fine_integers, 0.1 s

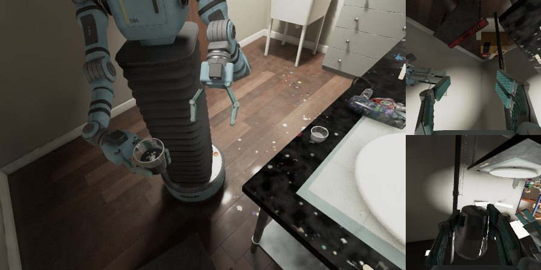R 602 111 232, 45 89 0, -89 44 -12, 54. L 482 252 262, 74 -11 -66, 8 99 -7, 92. Camera 874 298 637, -66 -13 -74, -8 99 -11
60233,11146,23162,-9332,13249,7711,5409,48181,25164,26190,583,22972,-1257,9208

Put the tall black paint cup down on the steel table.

60194,11158,23204,-9338,13237,7723,5188,50648,20742,28666,1960,22942,-2216,9211
